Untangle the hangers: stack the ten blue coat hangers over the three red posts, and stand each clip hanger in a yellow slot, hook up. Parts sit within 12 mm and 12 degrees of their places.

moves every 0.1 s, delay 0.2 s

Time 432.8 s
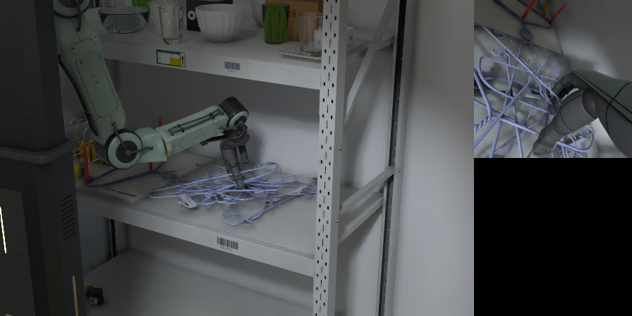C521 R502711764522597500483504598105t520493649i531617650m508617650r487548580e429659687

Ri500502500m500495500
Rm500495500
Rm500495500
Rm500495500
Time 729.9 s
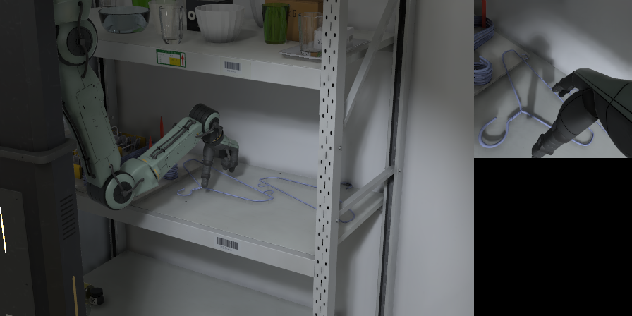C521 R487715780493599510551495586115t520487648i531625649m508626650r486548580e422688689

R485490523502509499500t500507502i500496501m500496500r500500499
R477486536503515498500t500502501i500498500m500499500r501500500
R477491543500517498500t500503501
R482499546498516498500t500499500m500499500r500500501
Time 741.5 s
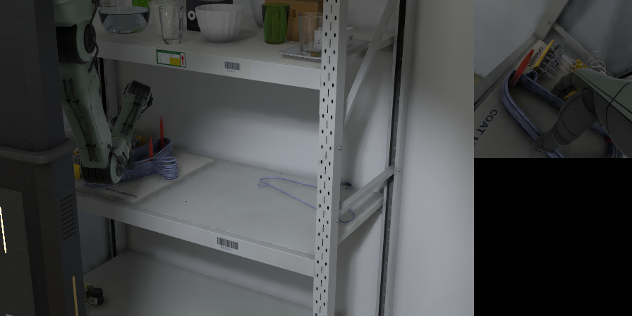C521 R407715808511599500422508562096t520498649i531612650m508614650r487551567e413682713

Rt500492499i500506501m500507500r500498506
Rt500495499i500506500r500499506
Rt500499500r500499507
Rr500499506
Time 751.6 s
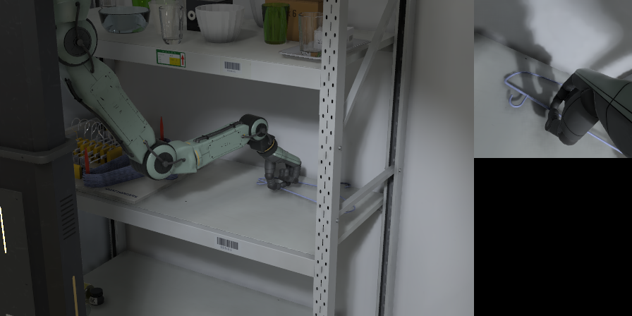C521 R535727783500600500581500558000t522547628i525564631m508553576r487551568e447675706

R478493504
R479494504500499500500
R480494504500498500500
R478494504
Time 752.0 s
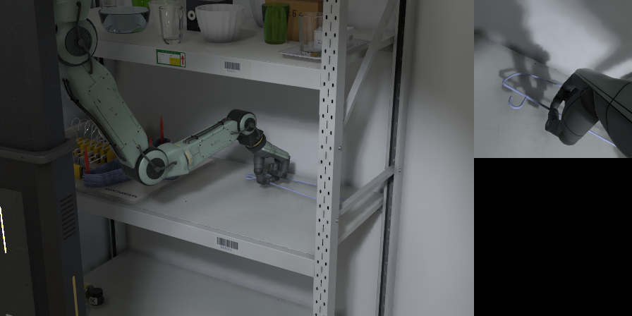C521 R525724784501600500580499560000t522547628i525564631m508553576r487551568e441678704

R478494505499498501500
R479495506
R480497507500499500500
R479498509500498500500
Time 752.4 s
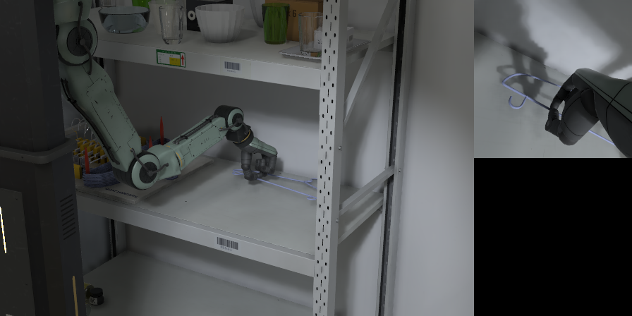C521 R516722786500600500579500562000t522547628i525564631m508553576r487551568e436680703

R478500510
R479499511500499500500i503487491m500501500r500501499
R480500510500498500500
R479499511
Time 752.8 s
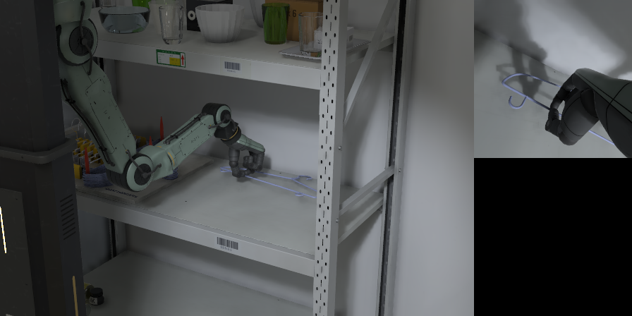C521 R506721791501600500577500563000t522547628i525564631m508554576r487551567e432682703

R478499511500499501500
R479500510500498501500
R482500509
R487500507500499500500
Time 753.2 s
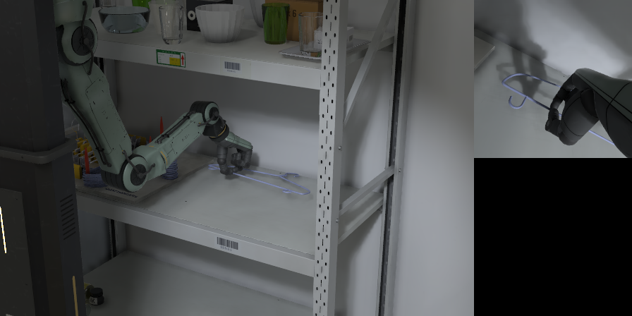C521 R497721795500600500576500565000t522547628i525564631m508554576r487552567e428682704

R492500504
hold
R499499500
hold
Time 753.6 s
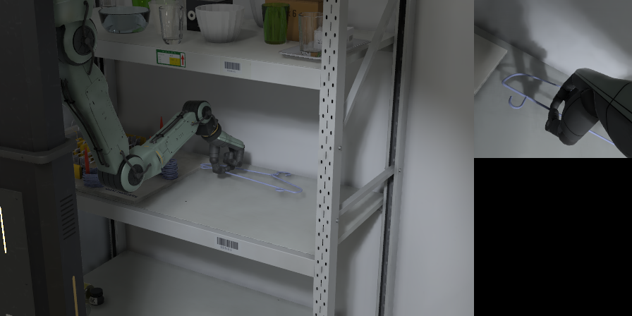C521 R493721797500600500575500566000t522547628i525564631m508554576r487552567e427683704

hold
R495500504
R489500508
R483500513
R478500516
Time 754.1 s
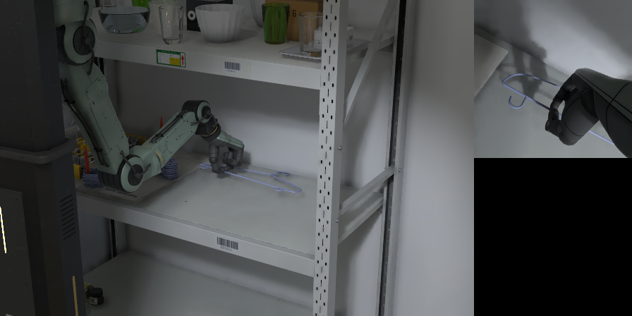C521 R491721799500600500575500566000t522547628i525564631m508554576r487552567e426683705

R476501517t501511494i503487490
R477501516
R480503514
R484505511
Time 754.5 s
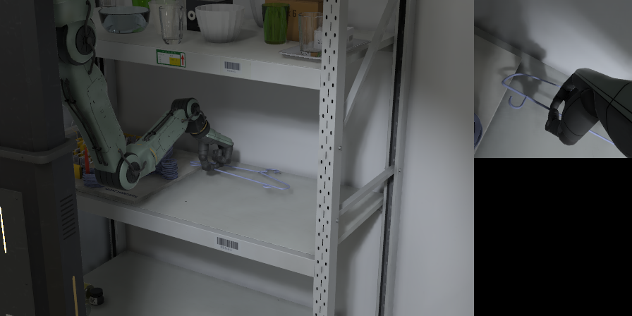C521 R482721805500600500575500566000t522547628i525564631m508554576r487552567e423682708

R491510507
R497514502
R500513499
R500509499
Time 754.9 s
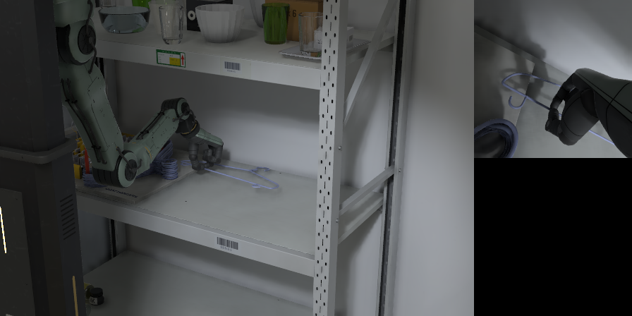C521 R476725810500600500575500566000t522547628i525564631m508554576r487552567e422682709

R500505500
R500502500
hold
hold
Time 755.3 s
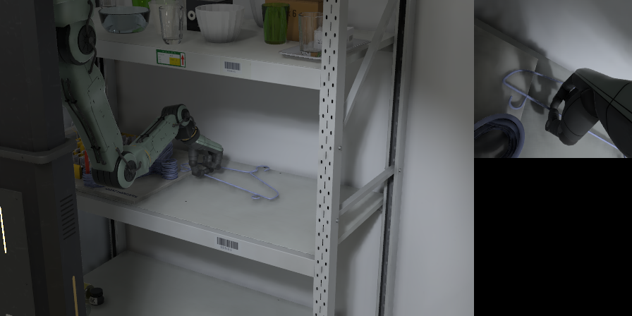C521 R476728810500600500575500566000t522547628i525564631m508554576r487552567e422682708

Rt501506498i501493496
Rt500501500i500500501
Rt500499500i500501500
hold
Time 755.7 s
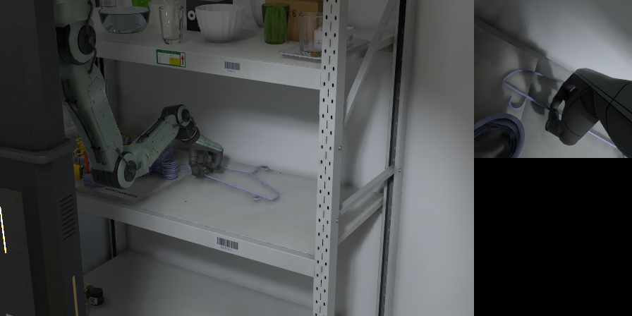C521 R476728810500600500575500566000t522547628i525564631m508554576r487552567e422682708

Rt500499499i500501499
Rt500498500i500502500
Rt500495500i499505500m500500501r500500501
Rt500491500i499509500m500499506r500498506
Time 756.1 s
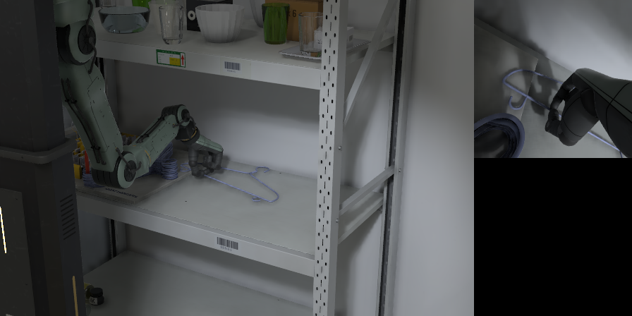C521 R476728809500600500575500566000t522546628i525565631m508554576r487552567e421682708

Ri499509500m500498509r500496508
Ri499506500m500498509r500497508
Rt500499501m500500506r500499506
Rm500500504r500501504
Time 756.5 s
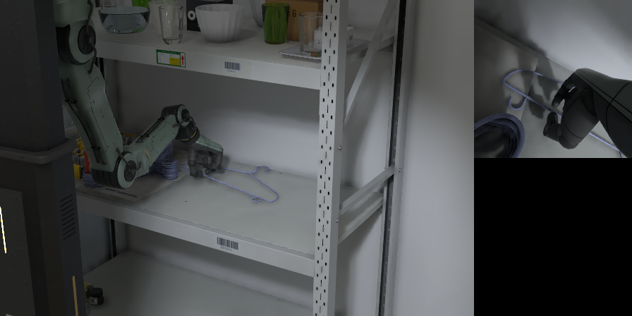C521 R476728810500600500575500566007t522537628i524575631m508552584r487548574e421682708

hold
Rr500500502
hold
hold
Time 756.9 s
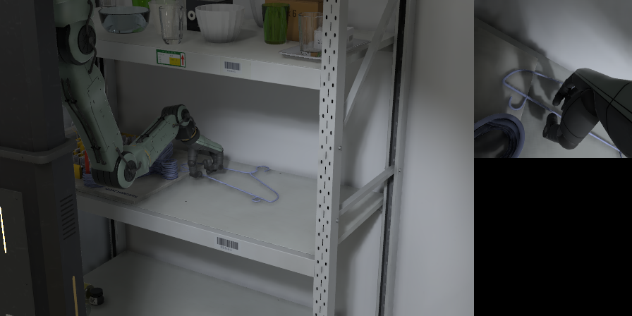C521 R476728810500600500575500566008t522537629i523576631m508552589r487548580e421682708

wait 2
R500499500
R500496500
R500490500
R500481500
R500474500
R500471500
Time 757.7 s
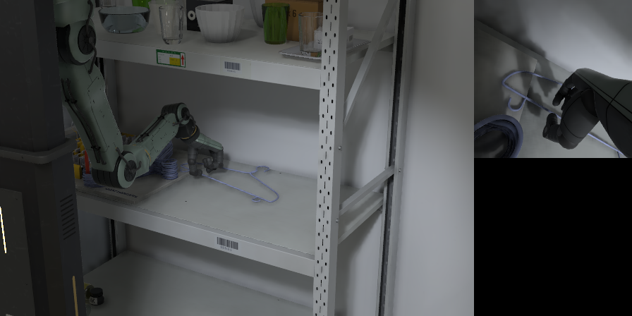C521 R476725809500600500575500566008t522537629i523576631m508552589r487548580e422682709

R500476500
R500486501
R500495501
hold
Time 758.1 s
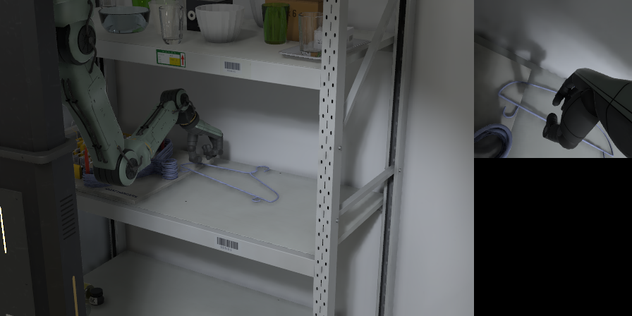C521 R476714810500600500575500566008t522537629i523576631m508552589r487548580e423681711

hold
hold
Rt501496505i500504506m499500506
Rt501484515i500520517m499502523
Rt500466519i504537519m498527549
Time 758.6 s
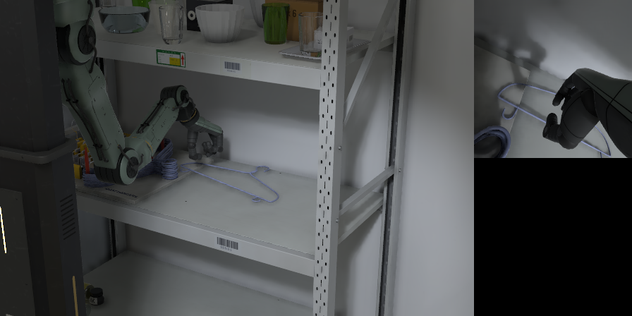C521 R476713810500600500575500566010t522536630i523578633m508552591r487548580e423681711

Rt499460512i505539509m500564551
Ri506521501m501561532
Rt498486499i504508499m502543508
Rt498493499i503505499m501518500
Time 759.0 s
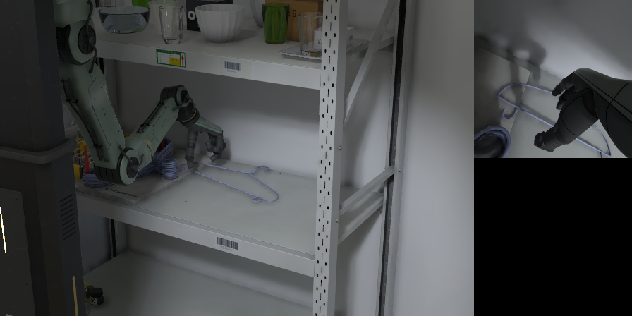C521 R476713810500600500575500566101t522494649i528621650m507607650r487548580e423681711

Ri501503499
hold
hold
R497499497500499500500t500502501i500498501m500498500
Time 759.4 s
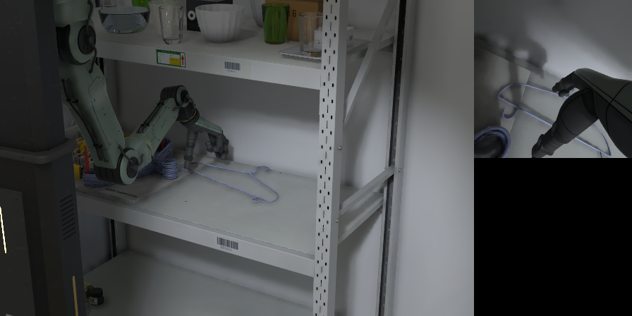C521 R476713810500600500575500566115t520487648i531625649m508625650r487548580e423681711

R492499492499496500500i500498501
R483499483497491501500
R477499477496486501500
R485500482498486503500
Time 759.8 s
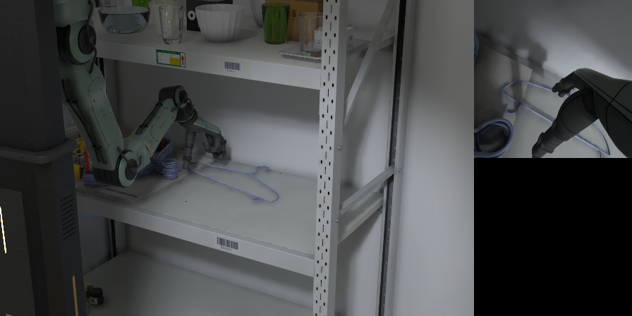C521 R472713806500600498570502571115t520489648i531623650m508623650r487548580e421683708

R501501494502488505500
R522503510506491508500
R538505521509494510500
R543503525511496509500
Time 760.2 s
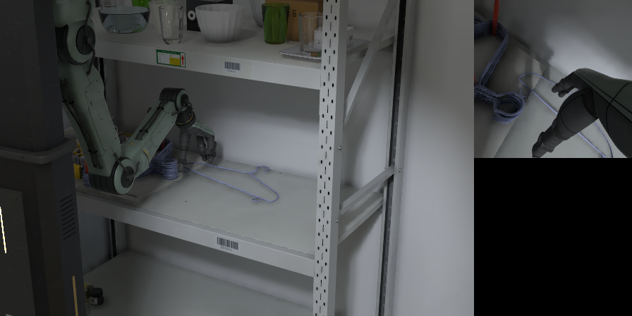C521 R472714803493600500555504583114t520489648i531623650m508623650r487548580e423683704

R540502523511497508500
R527501516508498506500
R514501508505500503500
R506500503
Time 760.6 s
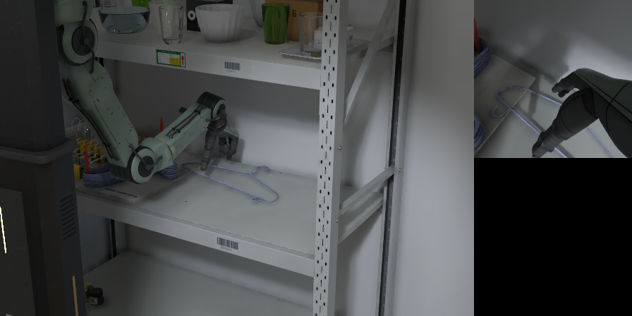C521 R487715813480597513550499586114t520489648i531623650m508623650r487548580e435678711

hold
hold
hold
R499507502500499500500
R497514503
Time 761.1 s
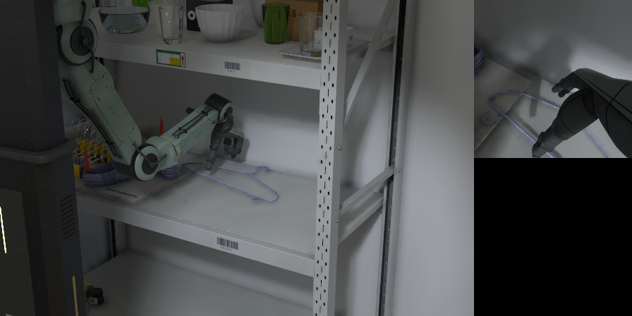C521 R488715814480597515551497586114t520489648i531623650m508623650r487548580e436677711

R495520503
R495524503499499500500
R496519503
R498511502
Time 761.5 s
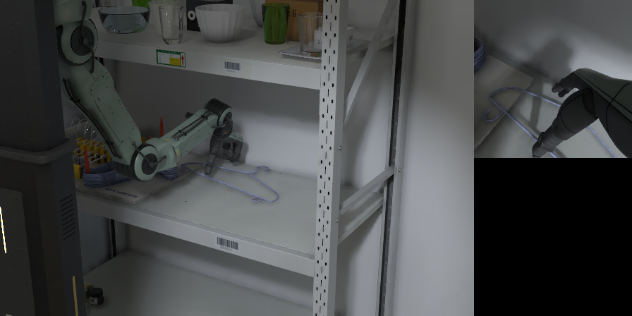C521 R487722815480597514550498587114t520489648i531623650m508623650r487548580e435678711

hold
R499503499
hold
hold
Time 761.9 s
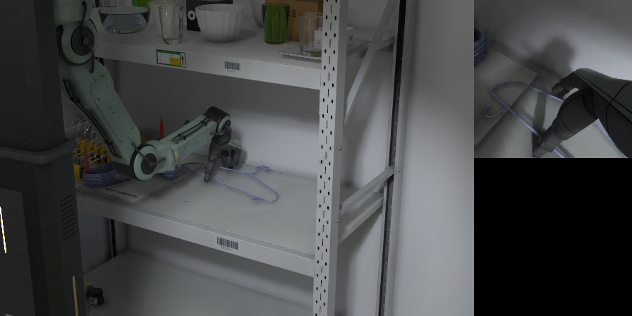C521 R486726816480597514549498587114t520489648i531623650m508623650r487548580e435678711

Rt500503500i500497500m500497500
Rt500504500i500496500m500495500
Ri500496499
Ri500496500m500494501
Ri500495500m500494501
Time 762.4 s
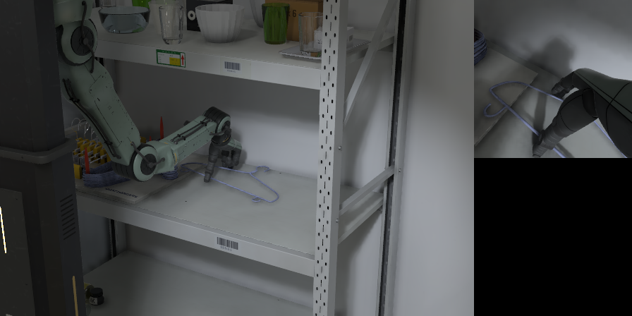C521 R486726816480597514549497587109t520492648i530619650m509622649r487548580e435678711

Ri500495500
Rt500496500i500496500m499495500
Ri500495500m499495500
Ri501500500m499495500
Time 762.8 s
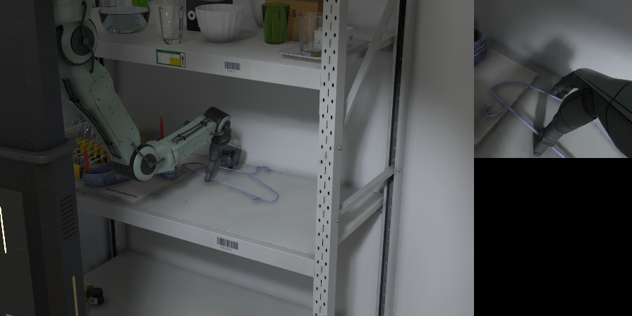C521 R486726816480597514549497587103t520493648i530613650m509618650r487548580e435678711

Ri500501500m500494500
Ri500502500
Rm500494501
Rm499494501
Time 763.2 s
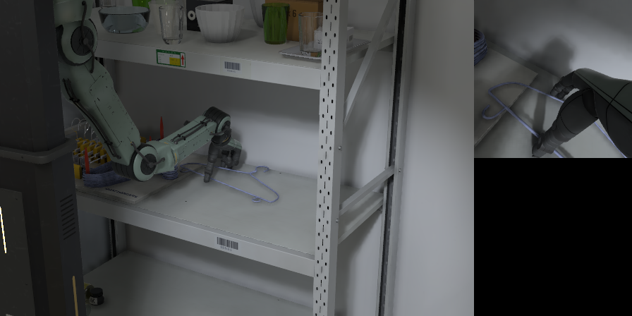C521 R486726816480597514549497587105t520489648i531612650m509614649r487548580e435678711

hold
Rm499495500
Rm500495500
Rm500495500
Rm500499500
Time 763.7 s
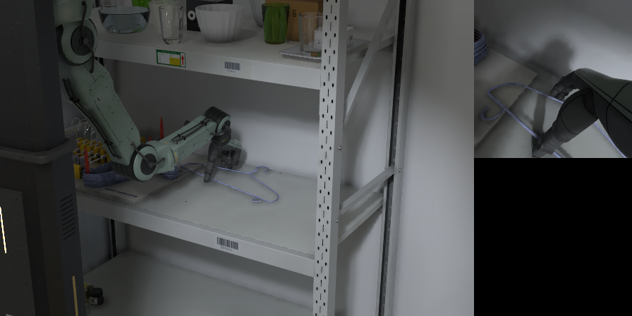C521 R486726816480597514549497587103t520489648i531612650m509610649r487548580e435678711

Rt500512502i500496500m499496500r500500498
Rt500521504i500491501m499491500r500500496
Rt500527504i499488501m499486499
Rm500485499r500500496
Rt499525502i499490500m500484499r500500497
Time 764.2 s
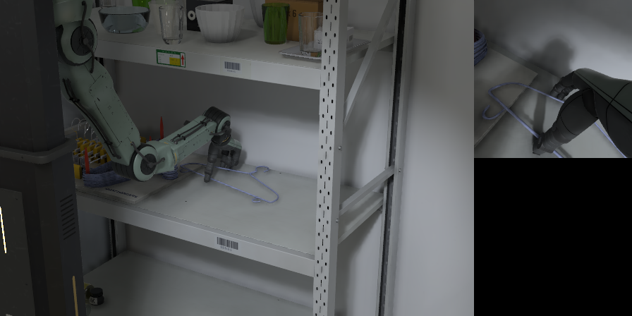C521 R486726816480597514549497587096t520494649i531608650m508610649r487548577e435678711

Rt499524502r500500497
Rr500501497
hold
Rr500501497
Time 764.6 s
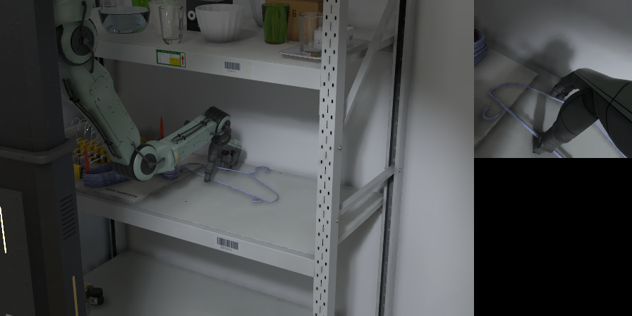C521 R486726816480597514549497587095t520494649i530607650m509610649r487549572e435678711

hold
Rr500501497
hold
hold
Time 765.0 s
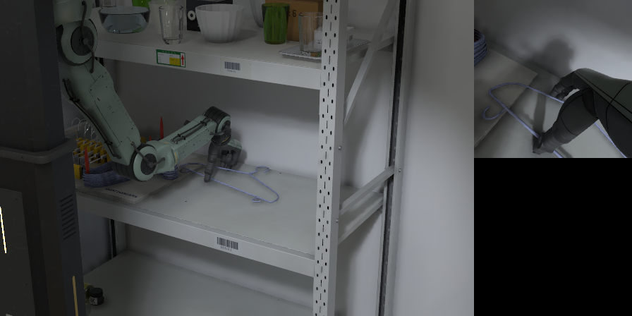C521 R486726816480597514549497587095t520494649i530607650m509610649r487550569e435678711

R500498499r500502499
R500492499
R501484498
R501478497
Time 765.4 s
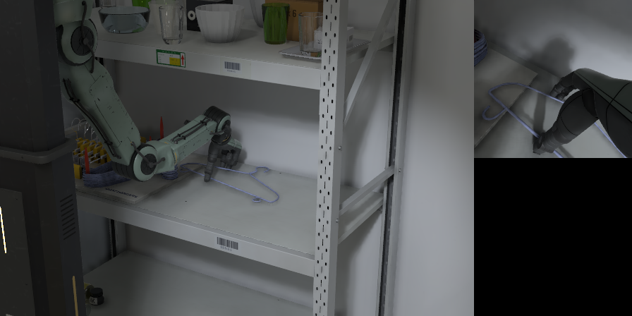C521 R486724816480597514549498587095t520494649i530607650m508610650r487552567e435678711

R500476494
R499477492
R499478492
R499479492
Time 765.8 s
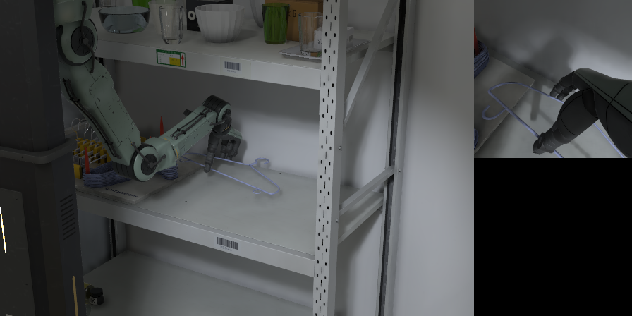C521 R486714813480597514549498587095t519494649i530607650m508610650r487552567e435678710

R499483493
R499489495
R499495498
R499498500
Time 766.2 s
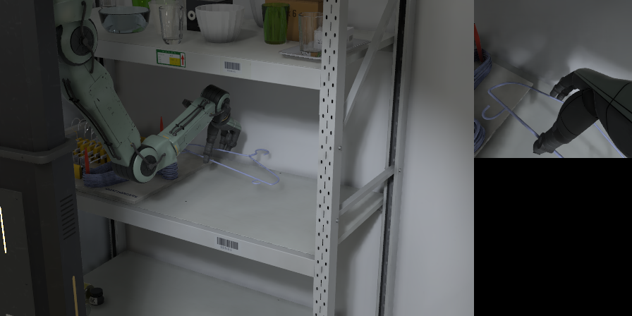C521 R486707810480597514549498587095t519494649i530607650m508610650r487552567e435678710

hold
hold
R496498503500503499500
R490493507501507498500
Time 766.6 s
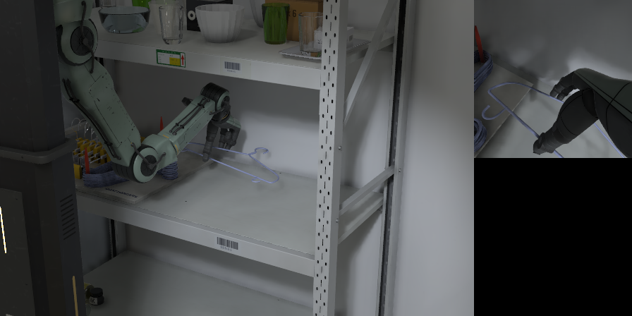C521 R486706810480597513549498587095t519494649i530607650m508610650r487552567e436678710

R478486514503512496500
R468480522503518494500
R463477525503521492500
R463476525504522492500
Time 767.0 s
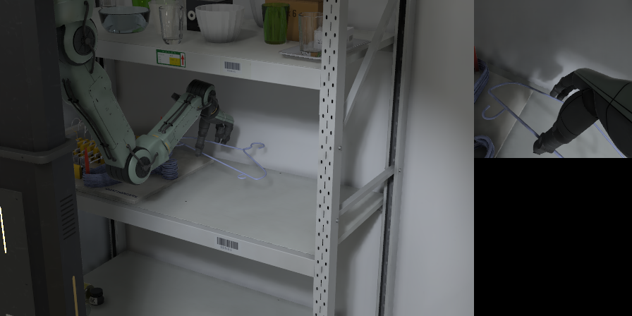C521 R477701817488597520565493576095t519494649i530607650m508610650r487552567e428680711

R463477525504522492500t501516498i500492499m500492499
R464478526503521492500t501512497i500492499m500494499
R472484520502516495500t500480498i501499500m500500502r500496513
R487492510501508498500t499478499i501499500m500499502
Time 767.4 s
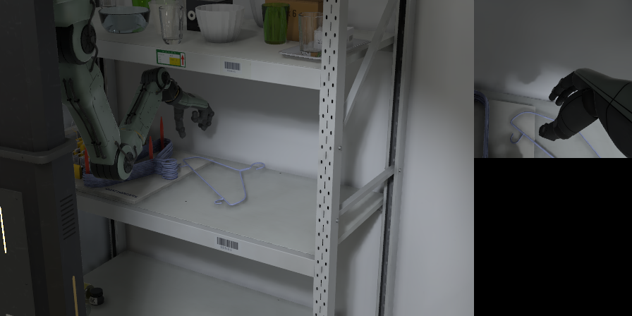C521 R462690828508596526584480550048t520525650i530593650m508591648r487552567e416678718

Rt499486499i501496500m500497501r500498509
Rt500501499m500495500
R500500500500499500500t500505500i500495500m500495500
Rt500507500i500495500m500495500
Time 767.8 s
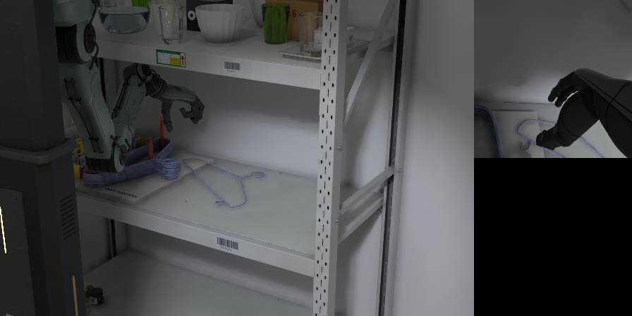C521 R459688830511596526587478543063t519506649i531590650m508589650r487548580e414677722

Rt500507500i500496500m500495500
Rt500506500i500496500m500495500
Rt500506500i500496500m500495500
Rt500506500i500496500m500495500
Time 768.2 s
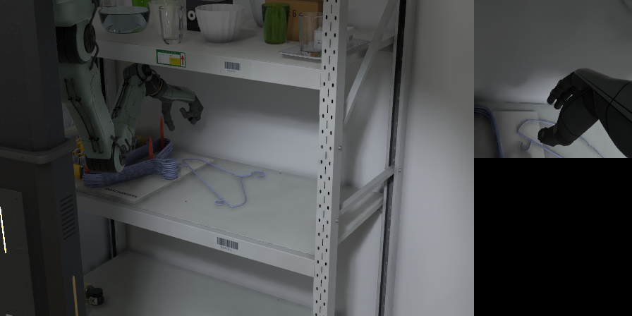C521 R459688831511596526587478544050t520514649i531584650m508582650r487548580e414677721

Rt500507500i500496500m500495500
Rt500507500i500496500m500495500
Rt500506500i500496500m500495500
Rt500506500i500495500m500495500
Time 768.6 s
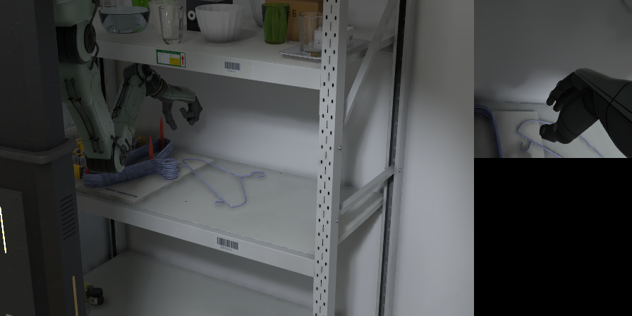C521 R459688831511596526587478544036t520522649i531579650m508576650r487548580e414677721

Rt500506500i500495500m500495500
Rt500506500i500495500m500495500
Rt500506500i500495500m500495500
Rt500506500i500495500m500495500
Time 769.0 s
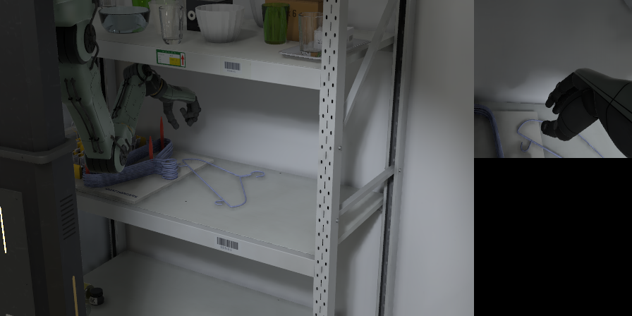C521 R459688831511596526587478544022t520530649i531573650m508569650r487548580e414677721

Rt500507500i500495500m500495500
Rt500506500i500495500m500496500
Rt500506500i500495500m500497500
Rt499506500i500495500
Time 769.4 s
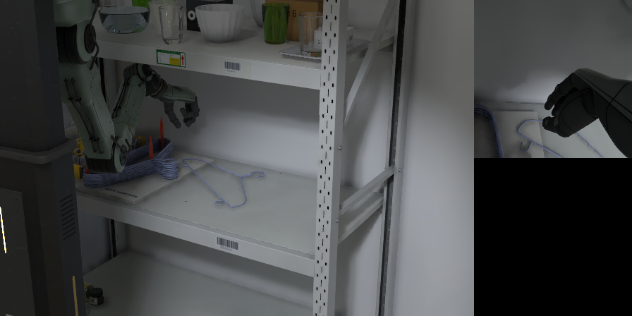C521 R459688831511596526587478544008t520537649i531566650m508563650r487548580e414677722

Rt499503500i500505500m500508500
R503503499500500501500t500498500i500510500m500512500
R507507496499499503500t500493500i500512500m500513500
R516518491498497506500t500490500i500512500m500511500
